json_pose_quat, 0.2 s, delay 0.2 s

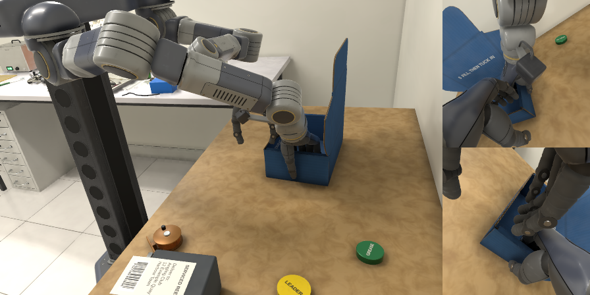R 580 -97 786, 3 -10 -100, 5 99 -9, 4, tips 16 40 122, 20 59 125, 4 60 125, -12 61 121, -28 59 109. L 488 -92 870, 6 -6 -100, -99 -14 -5, 63, tips 15 -8 124, 20 -85 125, 4 -86 126, -13 -86 121, -27 -88 110. Base. Camera 730 -799 1246, -38 80 -46, 92 37 -12
{"right": {"position": [0.580, -0.097, 0.786], "rotation": [0.016, 0.027, 0.998, -0.047], "gripper": 0.004, "thumb": [0.016, 0.040, 0.122], "index": [0.020, 0.059, 0.125], "middle": [0.004, 0.060, 0.125], "ring": [-0.012, 0.061, 0.121], "little": [-0.028, 0.059, 0.109]}, "left": {"position": [0.488, -0.092, 0.870], "rotation": [0.004, 0.753, -0.657, 0.043], "gripper": 0.063, "thumb": [0.015, -0.008, 0.124], "index": [0.020, -0.085, 0.125], "middle": [0.004, -0.086, 0.126], "ring": [-0.013, -0.086, 0.121], "little": [-0.027, -0.088, 0.110]}, "base": [0.000, 0.000, 0.000]}

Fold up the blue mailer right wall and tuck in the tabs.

{"right": {"position": [0.582, -0.096, 0.785], "rotation": [0.015, 0.027, 0.998, -0.048], "gripper": 0.000, "thumb": [0.017, 0.062, 0.112], "index": [0.020, 0.045, 0.120], "middle": [0.004, 0.053, 0.123], "ring": [-0.012, 0.060, 0.120], "little": [-0.028, 0.058, 0.108]}, "left": {"position": [0.490, -0.092, 0.868], "rotation": [0.005, 0.753, -0.657, 0.042], "thumb": [0.015, -0.009, 0.124], "middle": [0.004, -0.085, 0.125]}}
